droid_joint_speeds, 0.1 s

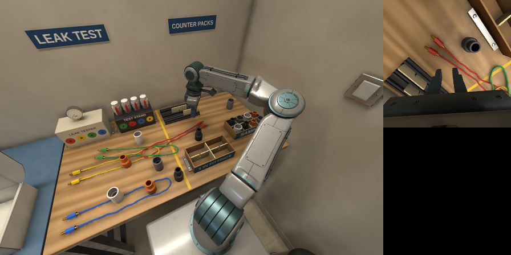R joints -108 -64 -83 102 -63 91 -19, 515 -149 116, 0 0 -100, -78 62 0, 22. Torso joints 445. Base. Head -26 46. Camera -4 115 608, 63 -30 -72, -43 -90 0

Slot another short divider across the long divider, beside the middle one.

[-0.30, -0.10, -0.08, -0.42, -0.15, 0.10, -0.80, 0.78, 0.000, 0.000, 0.000, 0.00, 0.00, 0.00]
